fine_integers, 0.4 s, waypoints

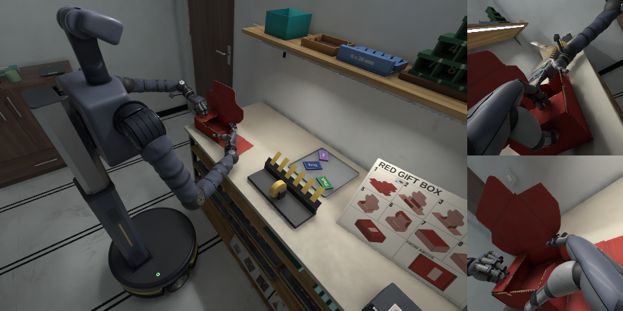R 542 -59 65, 4 99 -10, 100 -3 9, 96, tips 16 -10 123, 22 112 121, 17 125 120, -11 43 105, -19 34 61. L 548 125 78, 4 -47 -88, -6 88 -47, 44, tips 15 -15 124, 24 -75 125, 7 -74 125, -10 -41 65, -22 -40 59. Base. Camera -147 -823 807, 53 52 -67, 71 -70 2
54222,-5878,6480,-12758,-13313,-12485,9600,1586,-980,12302,2198,11226,12142,1675,12479,12019,-1122,4332,10493,-1875,3388,6064,54798,12500,7764,-1099,30241,-7576,4442,1459,-1493,12447,2379,-7496,12534,655,-7374,12506,-969,-4073,6458,-2170,-3956,5881,0,0,0

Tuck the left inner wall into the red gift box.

54304,-5865,5757,-12906,-13030,-12224,9594,1841,-202,12615,2185,11442,12042,654,12166,12227,-1117,4546,10510,-1905,3425,6076,54717,12778,6582,260,30513,-7559,4170,1452,-1721,12436,2385,-7424,12511,630,-7290,12455,-969,-4073,6463,-2155,-3957,5893,6,-1,-3
